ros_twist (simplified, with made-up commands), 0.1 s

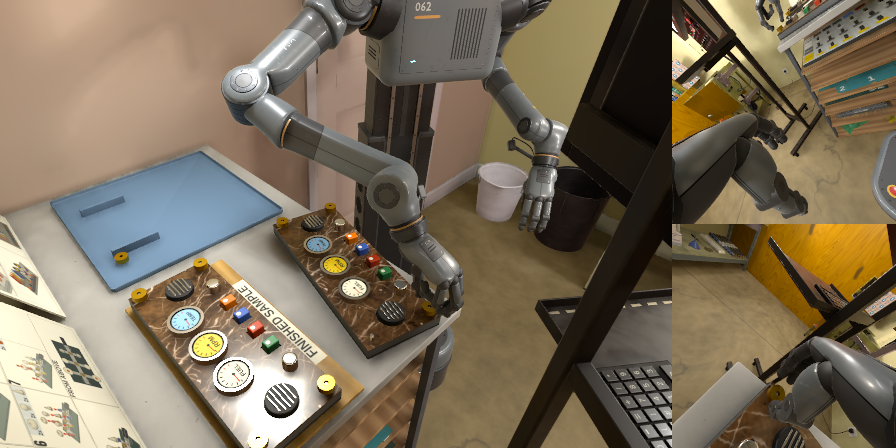R 564 -177 945, 0 -2 -100, 83 56 -1, 34, tips 17 21 123, 26 72 125, 6 72 124, -13 40 67. L 251 250 842, 0 0 -100, -87 50 0, 80, tips 17 2 123, 28 -94 124, 6 -95 125, -17 -96 121. Base. Camera 1065 -492 1533, -77 20 -60, 24 97 1

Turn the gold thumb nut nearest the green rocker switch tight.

right_twist: {linear: {x: -0.001, y: 0.004, z: -0.002}, angular: {x: -0.01, y: -0.02, z: 1.47}}
right_gripper: {position: 0.035}
right_thumb: {thumb_x: 0.000, thumb_y: 0.000, thumb_z: 0.000}
right_index: {index_x: 0.000, index_y: 0.000, index_z: 0.000}
right_middle: {middle_x: 0.000, middle_y: 0.000, middle_z: 0.000}
right_ring: {ring_x: 0.000, ring_y: 0.000, ring_z: 0.000}
left_twist: {linear: {x: 0.000, y: 0.000, z: 0.000}, angular: {x: 0.00, y: 0.00, z: 0.00}}
left_gripper: {position: 0.080}
left_thumb: {thumb_x: 0.000, thumb_y: 0.000, thumb_z: 0.000}
left_index: {index_x: 0.000, index_y: 0.000, index_z: 0.000}
left_middle: {middle_x: 0.000, middle_y: 0.000, middle_z: 0.000}
left_ring: {ring_x: 0.000, ring_y: 0.000, ring_z: 0.000}
cmd_vel: {linear: {x: 0.000, y: 0.000}, angular: {z: 0.00}}
